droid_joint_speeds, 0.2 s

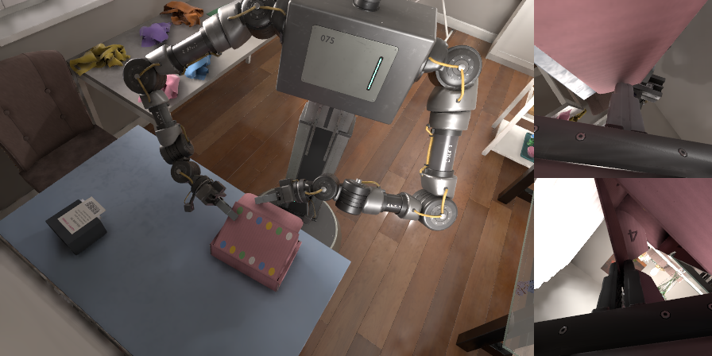R joints 45 54 -103 96 21 26 -6, 448 -173 135, 34 93 -17, -58 6 -81, 5. L joints 34 20 -76 111 -21 -33 -9, 384 -118 164, 25 -84 -49, 66 -22 71, 0. Torso joints 852. Base. Camera 935 3 1016, -60 -12 -79, -32 94 10

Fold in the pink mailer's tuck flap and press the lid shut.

[-0.06, -0.04, -0.01, -0.07, 0.10, 0.07, -0.19, 0.99, -0.09, -0.03, -0.02, -0.29, 0.14, 0.23, -0.23, 1.00, 0.000, 0.000, 0.000, 0.00]
